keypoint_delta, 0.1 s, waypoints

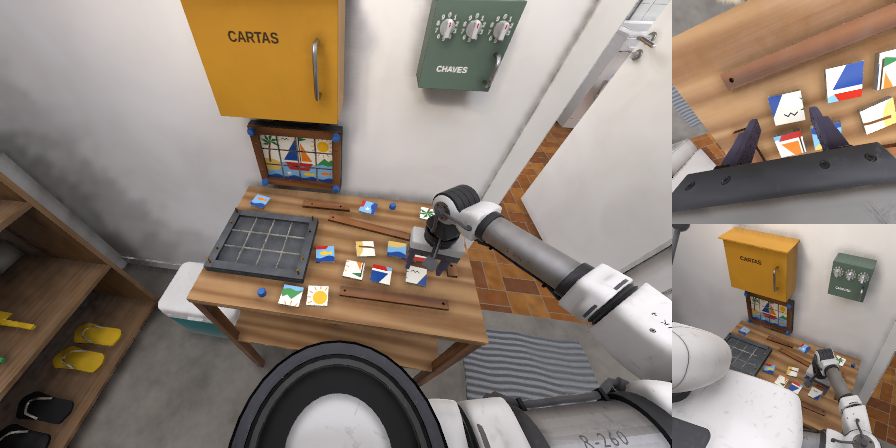R 224 565 341, -1 100 0, -97 -1 26, 66. Base. Camera 631, 0 76 65, 100 0 0

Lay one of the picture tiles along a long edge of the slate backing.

R501514504500501502500501501 B500500500
